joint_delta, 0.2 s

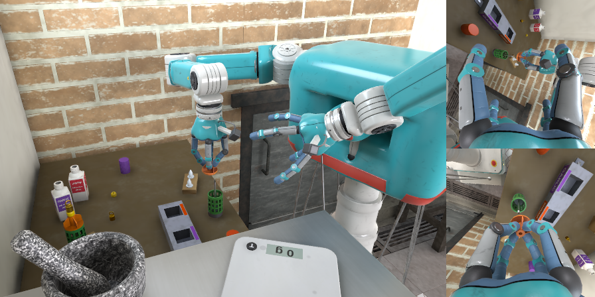R joints 72 59 -54 120 91 -100 116, 398 -211 157, 1 0 -100, 75 -66 1, 9, tips 0 -11 123, 11 0 123, 0 11 123, -11 0 123. L joints 132 47 -116 138 6 -26 -12, 350 -38 251, 33 -77 -54, 80 -7 59, 126, tips 0 73 123, 73 0 123, 0 -73 123, -73 0 123. Torso joints 369. Base. Camera 850 390 587, -57 -68 -46, -77 64 0

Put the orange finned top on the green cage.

R501490495502495501511491t500509495i488500493m500486492r513500493 B500500500
